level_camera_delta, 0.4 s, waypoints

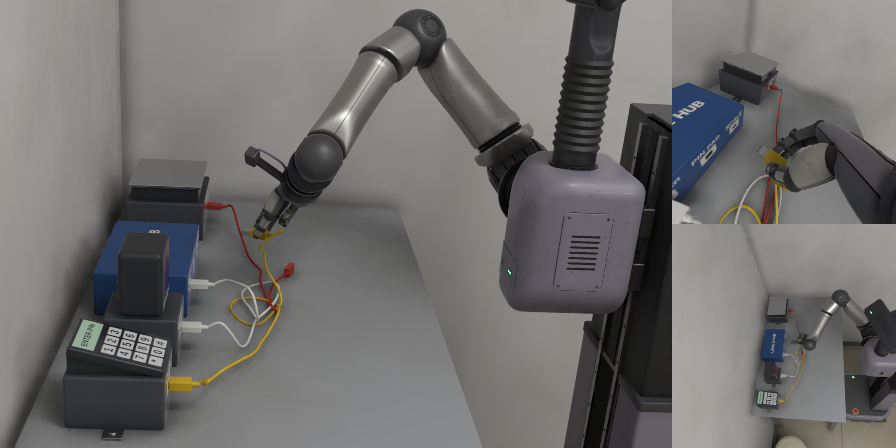R -86 543 1393, -48 88 -2, 10 7 99, 12, tips 14 29 103, 20 53 105, 5 53 105, -8 36 47. Base. Camera 649, 2 35 94, 100 -6 0

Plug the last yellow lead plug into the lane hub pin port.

R464550497495474501488t501515494i499490497m499491496r500500500 B500500500
